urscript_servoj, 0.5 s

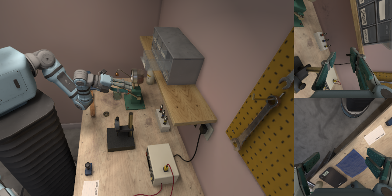R joints 70 0 45 0 -115 0, 553 -211 227, 0 0 -100, 0 100 0, 120. L joints 28 15 141 -33 -110 -87, 418 404 360, 63 69 -36, 43 8 90, 41. Torso joints 488. Camera 859 -161 928, -36 66 -66, 83 56 10
servoj([1.2179, -0.0005, 0.7896, -0.0007, -2.0067, 0.0003]) # right
rq_move(0) # right
servoj([0.4834, 0.2553, 2.4595, -0.5833, -1.9229, -1.5262]) # left
rq_move(167) # left
set_torso([0.488])

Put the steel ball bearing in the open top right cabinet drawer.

servoj([1.2172, -0.0010, 0.7911, -0.0020, -2.0070, 0.0004]) # right
servoj([0.1179, 0.5396, 2.4681, -0.1926, -1.9657, -1.2626]) # left
rq_move(150) # left
